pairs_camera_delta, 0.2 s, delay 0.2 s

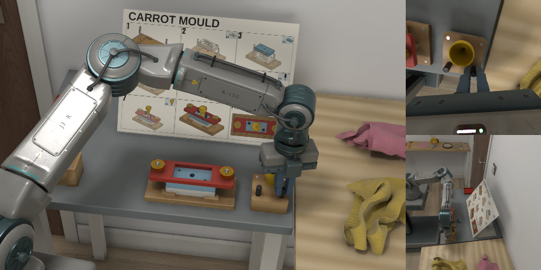R 173 115 1253, -2 75 66, 99 -9 13, 11. Base. Camera 982, 3 -74 -67

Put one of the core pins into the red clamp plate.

position x=-11 y=-35 z=-31 rotation rx=+0.0 ry=+0.0 rz=+0.0 grip=-11 | base forward=+0 left=+0 turn_left=+0.0
